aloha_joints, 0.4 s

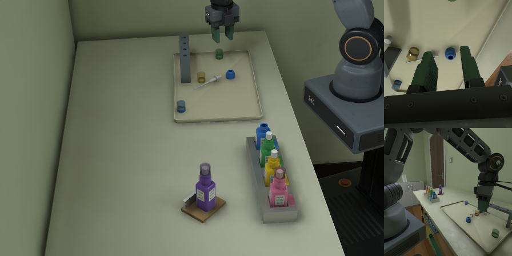R joints 46 21 105 0 56 41, 365 -315 121, -1 1 -100, -100 -5 0, 36. Torso joints 408. Base. Camera 1086 1373 1082, -27 -76 -58, -93 36 -3
[0.803, 0.358, 1.824, 0.003, 0.969, 0.713, 0.38, 0.408, 0.000, 0.000, 0.000]

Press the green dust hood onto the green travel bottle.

[0.901, 0.552, 1.711, -0.007, 0.882, 0.912, 0.38, 0.408, 0.000, 0.000, 0.000]
